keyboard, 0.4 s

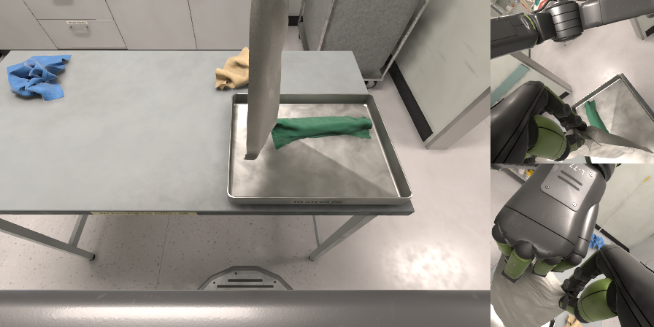R 35 83 379, -4 100 -7, -100 -4 -1, 0, tips 16 34 125, 25 48 125, 7 49 126, -10 43 56, -22 42 51. L 32 88 295, 3 100 7, -100 3 -6, 0, tips 14 -34 125, 25 -47 125, 7 -49 126, -10 -43 56, -22 -41 51. Base. Head 0 58. Camera 1326, 0 85 53, 100 0 0

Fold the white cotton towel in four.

B 16 116 -0.1
